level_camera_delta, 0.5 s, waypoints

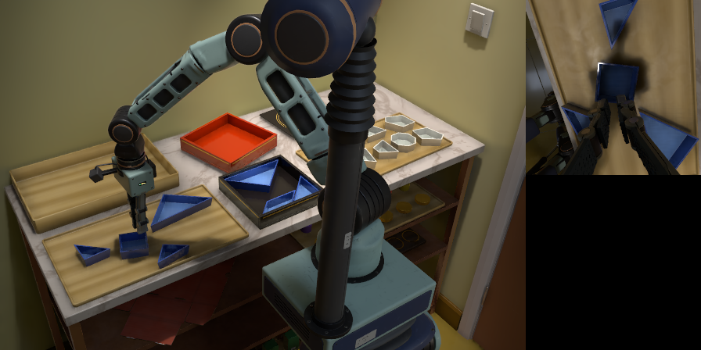R -293 919 1100, -2 100 3, -59 -3 81, 13. Base. Camera 1830, 0 58 82, 100 -1 0

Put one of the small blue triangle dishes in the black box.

R391520444504498504500 B500500500
